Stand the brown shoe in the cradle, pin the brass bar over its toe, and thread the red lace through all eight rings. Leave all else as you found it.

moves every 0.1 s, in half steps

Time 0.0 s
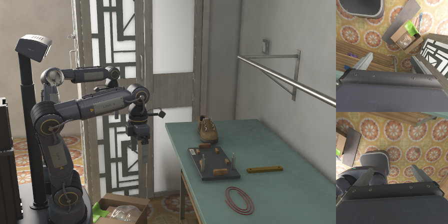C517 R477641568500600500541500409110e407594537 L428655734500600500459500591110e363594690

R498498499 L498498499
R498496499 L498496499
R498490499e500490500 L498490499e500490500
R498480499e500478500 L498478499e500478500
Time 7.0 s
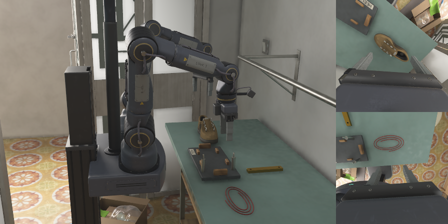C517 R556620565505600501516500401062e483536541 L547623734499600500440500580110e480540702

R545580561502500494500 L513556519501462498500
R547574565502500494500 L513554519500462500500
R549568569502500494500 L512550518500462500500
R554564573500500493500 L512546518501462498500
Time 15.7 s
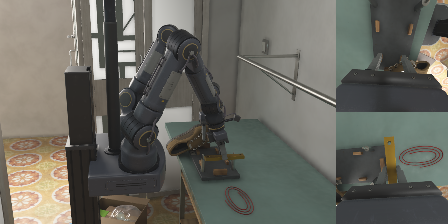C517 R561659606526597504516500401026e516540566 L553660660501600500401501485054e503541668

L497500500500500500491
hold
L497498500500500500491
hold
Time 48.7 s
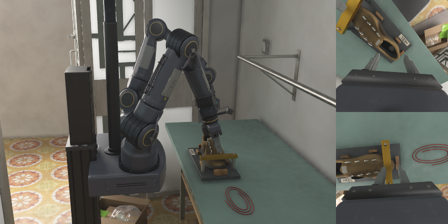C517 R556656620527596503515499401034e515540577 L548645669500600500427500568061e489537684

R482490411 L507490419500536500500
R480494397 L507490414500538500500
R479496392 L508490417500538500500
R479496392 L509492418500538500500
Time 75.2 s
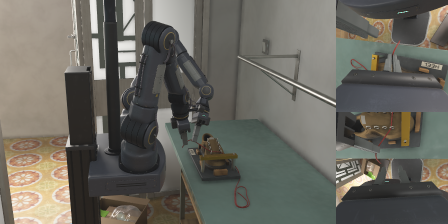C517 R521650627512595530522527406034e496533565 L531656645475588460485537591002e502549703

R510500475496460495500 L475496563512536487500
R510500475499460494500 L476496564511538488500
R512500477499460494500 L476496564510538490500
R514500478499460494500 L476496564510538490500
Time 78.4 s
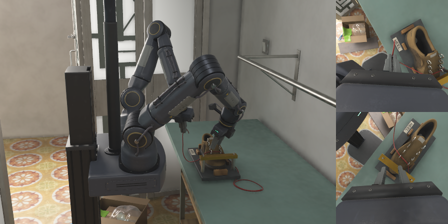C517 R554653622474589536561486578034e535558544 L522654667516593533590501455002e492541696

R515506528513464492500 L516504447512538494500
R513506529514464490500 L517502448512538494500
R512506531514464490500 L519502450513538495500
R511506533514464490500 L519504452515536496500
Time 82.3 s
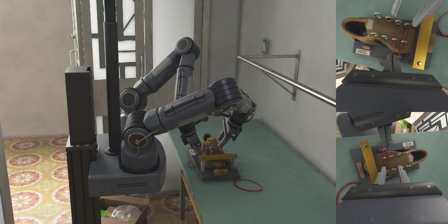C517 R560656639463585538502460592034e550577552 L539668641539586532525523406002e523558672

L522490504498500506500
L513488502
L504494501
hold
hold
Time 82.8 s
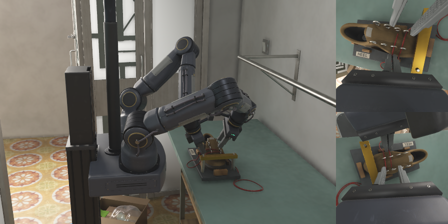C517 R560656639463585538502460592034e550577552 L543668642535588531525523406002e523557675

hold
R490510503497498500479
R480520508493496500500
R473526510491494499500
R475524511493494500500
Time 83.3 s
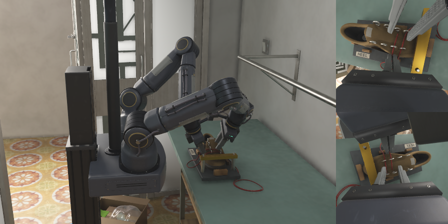C517 R557660640463586534500463593034e551577555 L543668642535588531525523406002e523557675

R480522508494496501500
R487520505
R489516505
R491514506
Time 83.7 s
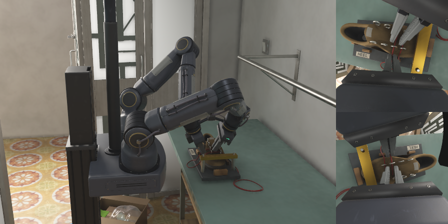C517 R554664642461587531498466594013e553579558 L543668642535588531525523406002e523557675

R494508505
hold
R497502500498500499487
hold
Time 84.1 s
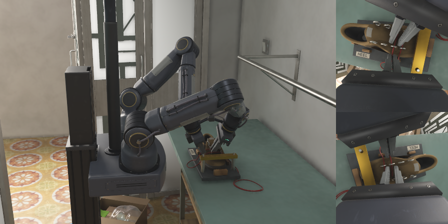C517 R554665642462587531498466594013e553579558 L543668642535588531525523406002e523557675

R497500500
hold
hold
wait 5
R499490502 L503496500
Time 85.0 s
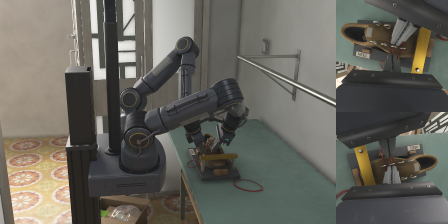C517 R554665642462587531498466594003e553579558 L543668642535588531525523406002e523557675

R502482504 L508492499
R505482506 L510492500
R507490505 L510492500
R510496503 L510492500
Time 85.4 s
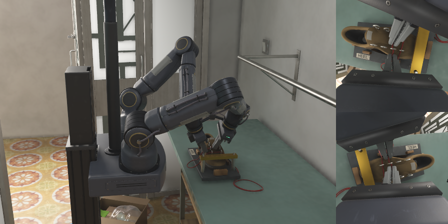C517 R555663643462587530498466594003e553578559 L545666641535588531525523406002e522557676

R510500503502500501510 L509492501500500500500
R506502502 L504494501
hold
hold
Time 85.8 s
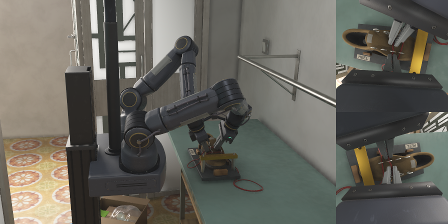C517 R557663643461587531498466594012e553579559 L547665642535588531525523406002e522556677

hold
hold
R498498499
R502488497 L500500500
R506478492498502499500
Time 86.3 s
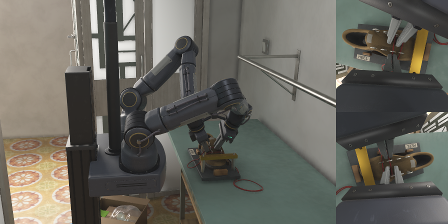C517 R557662643461587531498466594013e553579559 L547665642535588531524523406002e522557677

R511472491
R517474490 L500498500
R529482494
R537494497500502500500
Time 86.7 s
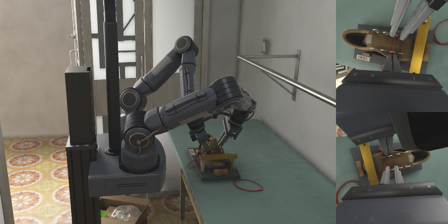C517 R562657641462587531499466594013e552577558 L547665642535588531525523406002e522557677

R537500500
R530502499
R517500500
hold
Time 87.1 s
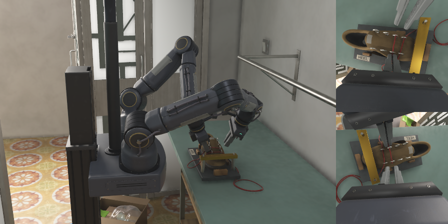C517 R567658641462587531500466594013e553579559 L547665642535588531525523406002e522557677

hold
L497500500
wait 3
R495504504502500494500
R493510507501498488500
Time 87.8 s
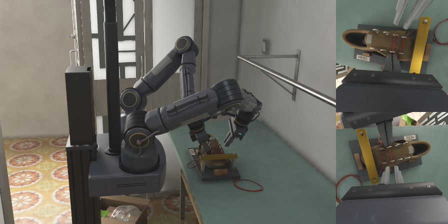C517 R567658641464588532499466594013e553579559 L547665642535588531525523406002e522557677

R490518507500498483500
R489522509502498480500
R489522509503498482500
R491518509501498488500
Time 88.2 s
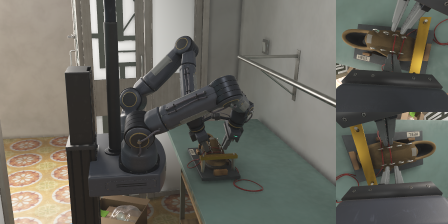C517 R565663643475591532493465593013e552576559 L547665642535588531525523406002e522557677

R491516509499500494500
R493516507
R495510504
hold
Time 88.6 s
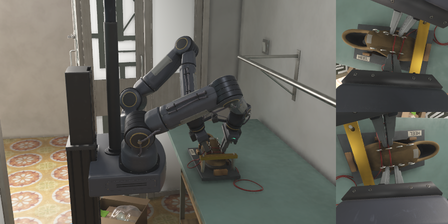C517 R564666645476592532493466594013e552577561 L547665642535588531525523406002e522557677

hold
R498498499501500498487
hold
hold
hold
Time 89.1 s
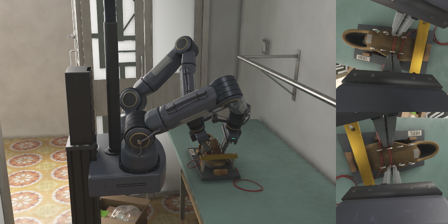C517 R564666644477592532493465594002e552577560 L547665642535588531525523406002e522557677

hold
hold
hold
hold
L497498500500500500514
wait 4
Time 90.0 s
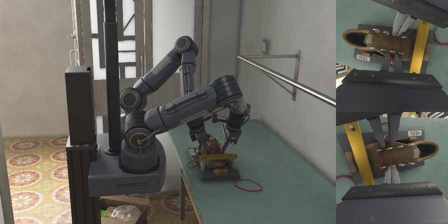C517 R564666644477592532493465594001e552577560 L547665642535588531524523406016e522557677

hold
R504496501498498499500 L498494499497502500500
R515492503498496499500 L498486496493504500500
R528484505498494499500 L497472493484508498500
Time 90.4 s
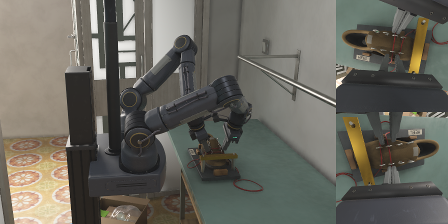C517 R566665645477592531491466594001e552577561 L547664641535589529523521405016e521556678

R539474508500492497500 L499462492477512498500
R545466510498488496500 L508460496471516499500
R549462511498486496500 L520466502468518499500
R553460511498486496500 L536474508467518498500
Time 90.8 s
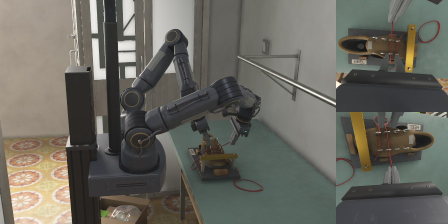C517 R576658646476593528482467593001e553579565 L550657641538592505512500401016e511550691

R555460510498488496500 L545484513467518498500
R555458510498486496500 L552486517465518497500
R555460510498486496500 L550486519467518498500
R547464509498488496500 L550486519468518497500
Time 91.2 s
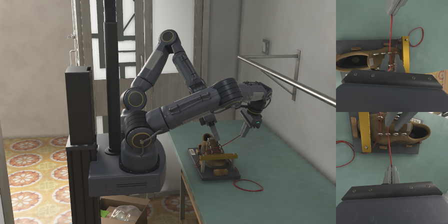C517 R588650649476594524473469591001e555581572 L560654644538590478499477403016e503552706

R537472507498492496500 L552486517468518497500
R522482504500494497500 L550486516468518497500
R509490501 L547486517468518497500
L541486515472516497500
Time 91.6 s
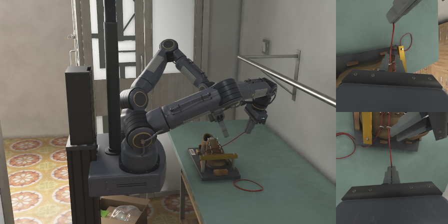C517 R592647649476594523469470590001e555583577 L570651647535582454487456411016e502565723

R498498499 L531488512480512498500
L516492504488508499500
hold
L498498499498500499500
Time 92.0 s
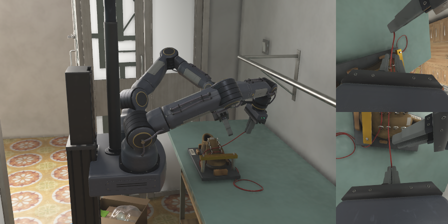C517 R592647649476594523469470590001e555583577 L574650649533578446483449416016e502577732

hold
L498500499
hold
hold
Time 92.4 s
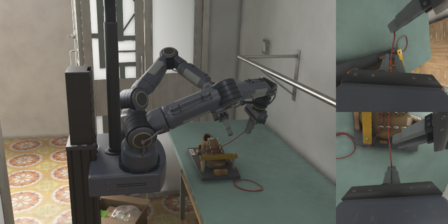C517 R592647649476594523469470590001e555583577 L574650649533578447483449416016e502576732

hold
hold
hold
R500498497
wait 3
L503510492501500496500
L510522485502502494500
L511526481502502494500
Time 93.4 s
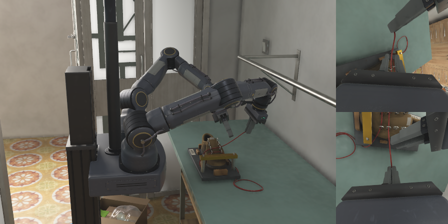C517 R592647649476594523469470590001e555583577 L575652648535577447482450415016e504577731

L510522483
L504512491
R497498498
L498498499
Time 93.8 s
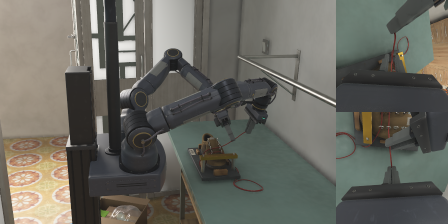C517 R592647649476594523469470590001e555583577 L576655646536577447481450415016e507577729

L498498499500500500484
hold
hold
hold
hold
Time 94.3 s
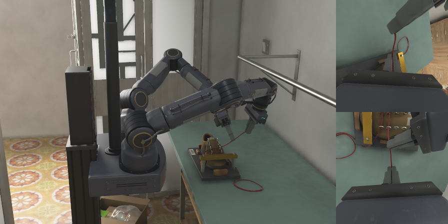C517 R592647649476594523469470590001e555583576 L576655646536577447481450415002e507578729

hold
hold
hold
R498498499500500500513
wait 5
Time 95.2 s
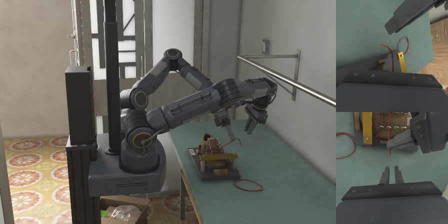C517 R592647649476594523469470590014e555583577 L576655646536577447481450415002e507578729

R498500496500504500520 L499498502502496501500
R499500492500510500500 L500498510502492504500
R500500483497518500500 L499498522503484510500
R499498477496528502500 L499498532507476515500
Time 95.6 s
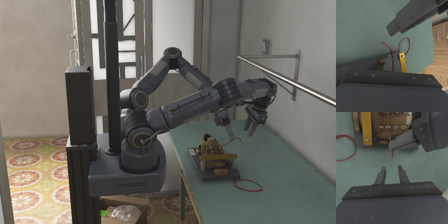C517 R593647648478594524475471592034e555582575 L577655648536579450487451414002e506575728

R500498473497536505500 L501496540509470519500
R498500472497538505500 L501494543509470519500
R497500470497538505500 L502496546509468519500
R494500471497540505500 L501496547509466519500
